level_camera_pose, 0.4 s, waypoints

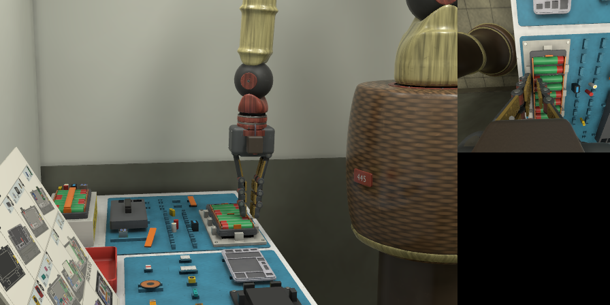R 45 390 1430, -3 100 -1, -99 -3 -16, 12. Base. Camera 1270, 0 18 98, 100 0 0
R511597607497600499401497484012 B500500500

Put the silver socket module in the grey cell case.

R511596607498600499401498484012 B500500501
